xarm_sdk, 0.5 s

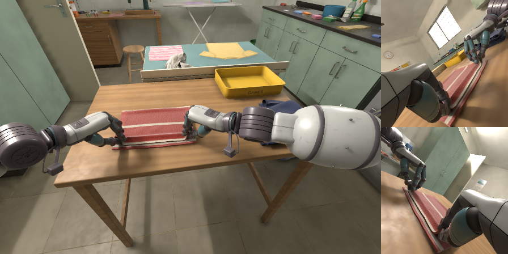R 705 -85 34, 37 33 -87, 64 58 50, 0, tips 21 47 154, 31 63 155, 4 59 153. L 718 157 35, 34 -37 -86, -58 64 -50, 0, tips 18 -44 153, 30 -61 155, 7 -63 155. Base. Head -10 42. Camera 258 -14 465, 73 -13 -67, -17 -99 0
right.set_servo_cartesian([704.5, -84.7, 33.9, 150.0, 0.1, 132.2])
right.set_gripper_position(0)
right.move_thumb(21.0, 46.9, 153.9)
right.move_index(30.8, 62.8, 155.0)
right.move_middle(3.7, 58.8, 153.5)
left.set_servo_cartesian([717.6, 157.2, 34.6, -149.8, 0.2, -137.4])
left.set_gripper_position(0)
left.move_thumb(18.5, -44.4, 153.4)
left.move_index(30.4, -61.4, 154.5)
left.move_middle(6.7, -63.0, 155.3)
base.move(0.0, 0.0, 0.0)
head.move(-9.9, 41.9)

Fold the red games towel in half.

right.set_servo_cartesian([696.9, -84.7, 34.8, 150.0, 0.1, 132.2])
right.move_thumb(24.0, 73.9, 142.9)
right.move_index(28.9, 47.8, 148.0)
right.move_middle(5.7, 55.8, 150.5)
left.set_servo_cartesian([709.7, 156.6, 35.6, -149.8, 0.2, -137.4])
left.move_thumb(24.5, -71.4, 142.4)
left.move_index(28.4, -47.4, 147.5)
left.move_middle(6.7, -58.0, 150.3)
head.move(-10.0, 41.9)
